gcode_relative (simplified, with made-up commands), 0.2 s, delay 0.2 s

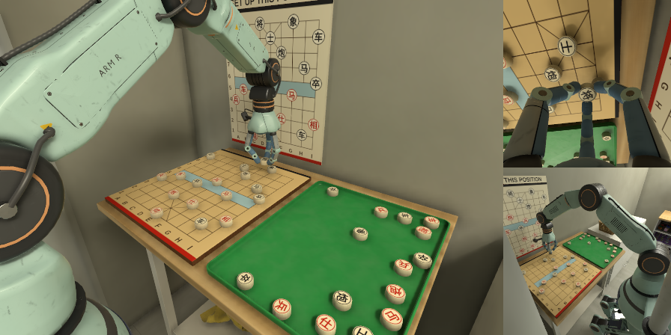R 588 14 64, -1 0 -100, 65 -76 -1, 26, tips 0 -20 147, 18 10 146, -19 11 146. Base. Camera -104 -380 413, 76 49 -43, 52 -85 -4

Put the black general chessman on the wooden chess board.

G91 G1 X12.2 Y33.4 Z-4.6 A0.2 B-0.2 C-3.6 S11.1
